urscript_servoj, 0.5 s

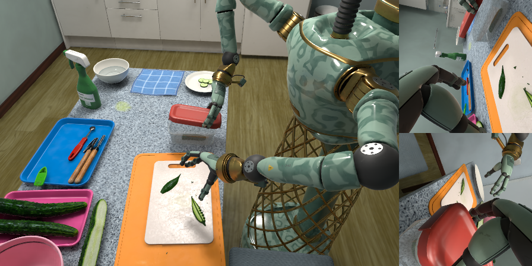R joints 127 30 4 136 -47 40 -64, 353 -124 847, 47 0 -88, 26 96 14, 81, tips 13 -19 99, 17 89 104, 3 87 106. L joints 106 58 47 110 -137 -2 6, 455 142 876, 58 -6 -81, -19 96 -20, 81, tips 13 12 103, 18 -87 105, 3 -90 105. Torso joints 654. Camera 546 622 1466, -16 -73 -67, -98 22 0
servoj([2.2209, 0.5165, 0.0657, 2.3742, -0.8127, 0.7030, -1.1254]) # right
rq_move(0) # right
set_thumb([0.013, -0.019, 0.099]) # right
set_index([0.017, 0.089, 0.104]) # right
set_middle([0.003, 0.087, 0.106]) # right
servoj([1.8582, 1.0133, 0.8205, 1.9226, -2.3861, -0.0417, 0.1069]) # left
rq_move(0) # left
set_thumb([0.013, 0.012, 0.103]) # left
set_index([0.018, -0.087, 0.105]) # left
set_middle([0.003, -0.090, 0.105]) # left
set_torso([0.654])

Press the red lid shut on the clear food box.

servoj([2.2215, 0.5156, 0.0652, 2.3751, -0.8114, 0.7040, -1.1264]) # right
rq_move(3) # right
set_thumb([0.010, -0.011, 0.101]) # right
set_index([0.017, 0.079, 0.107]) # right
set_middle([0.003, 0.078, 0.106]) # right
servoj([1.9524, 0.9891, 0.6908, 1.8874, -2.3779, 0.0551, 0.0909]) # left
set_thumb([0.013, 0.012, 0.102]) # left
set_index([0.018, -0.090, 0.104]) # left
set_middle([0.003, -0.091, 0.105]) # left
